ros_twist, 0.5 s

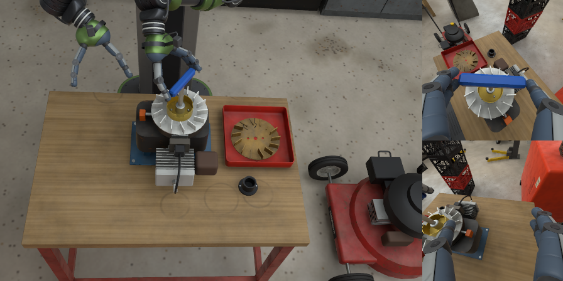R 474 -177 331, 79 22 -57, 27 -96 0, 126, tips 0 -75 145, 12 74 146, -12 74 146. L 478 41 333, 40 56 -73, 81 -58 0, 116, tips 0 67 146, 12 -66 147, -12 -65 147. Base. Camera 1284 -2 1319, -53 10 -84, 3 99 10

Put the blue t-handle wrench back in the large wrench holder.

right_twist: {linear: {x: 0.000, y: 0.000, z: 0.000}, angular: {x: 0.00, y: 0.00, z: 0.00}}
right_gripper: {position: 0.126}
right_thumb: {thumb_x: 0.000, thumb_y: 0.000, thumb_z: 0.000}
right_index: {index_x: 0.000, index_y: 0.000, index_z: 0.000}
right_middle: {middle_x: 0.000, middle_y: 0.000, middle_z: 0.000}
left_twist: {linear: {x: 0.000, y: 0.000, z: -0.001}, angular: {x: 0.00, y: 0.00, z: 0.04}}
left_gripper: {position: 0.089}
left_thumb: {thumb_x: 0.000, thumb_y: -0.062, thumb_z: 0.002}
left_index: {index_x: 0.000, index_y: 0.047, index_z: 0.004}
left_middle: {middle_x: 0.000, middle_y: 0.049, middle_z: 0.004}
cmd_vel: {linear: {x: 0.000, y: 0.000}, angular: {z: 0.000}}
